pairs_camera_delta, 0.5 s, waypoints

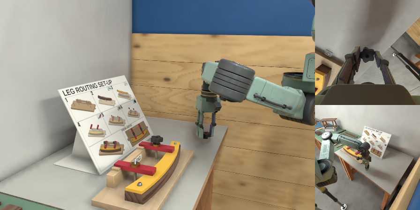R 196 110 1131, -4 97 23, 96 -3 29, 39. Base. Camera 424, 2 -97 -23

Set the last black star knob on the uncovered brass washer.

position x=-45 y=-9 z=-88 rotation rx=+3.3 ry=-33.1 rz=-0.1 grip=-9 | base forward=+0 left=+0 turn_left=+0.0
